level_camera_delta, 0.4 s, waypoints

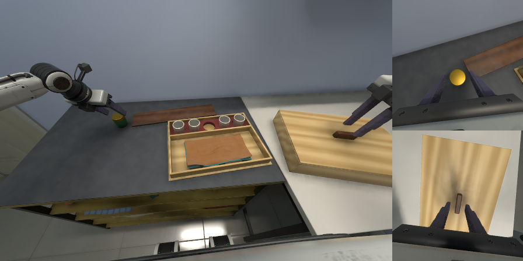R 574 345 327, 0 100 0, -17 0 -99, 46. L -373 388 464, 3 87 49, 100 0 -6, 73. Base. Camera 474, 0 74 67, 100 0 0

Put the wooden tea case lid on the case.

R500500500 L500527507 B500500500
